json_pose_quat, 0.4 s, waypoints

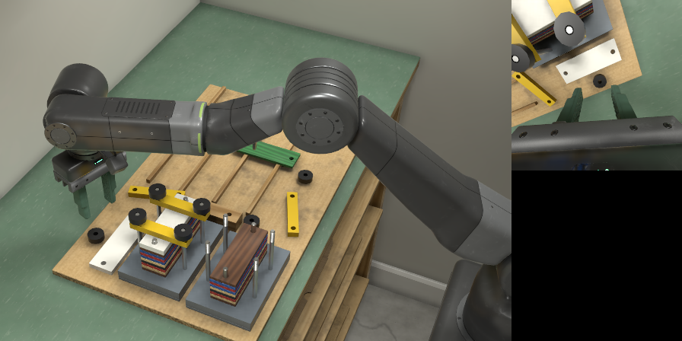R 752 171 109, -1 0 -100, 32 95 0, 43. Base. Camera 153 911 1008, 29 -69 -66, -91 -41 3
{"arm": {"position": [0.752, 0.171, 0.109], "rotation": [0.006, -0.164, -0.986, 0.001], "gripper": 0.043}, "base": [0.000, 0.000, 0.000]}

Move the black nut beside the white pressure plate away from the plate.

{"arm": {"position": [0.766, 0.173, 0.061], "rotation": [0.001, -0.119, -0.993, 0.000]}, "base": [0.000, 0.000, 0.001]}
